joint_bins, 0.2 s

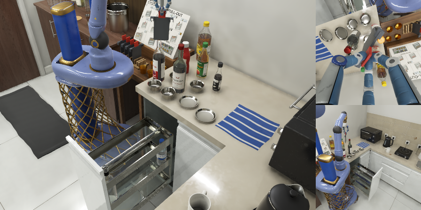R joints -8 4 5 73 1 104 -99, 411 88 938, -1 1 -100, -39 92 2, 2, tips 0 -12 146, 5 4 146, -6 4 145. Torso joints 579. Base. Camera 980 -1163 1480, -33 69 -65, 90 43 1

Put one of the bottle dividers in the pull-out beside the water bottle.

138 126 119 153 129 105 122 0 128 128 128 128 128 128 128 128 128 128 128 128 128
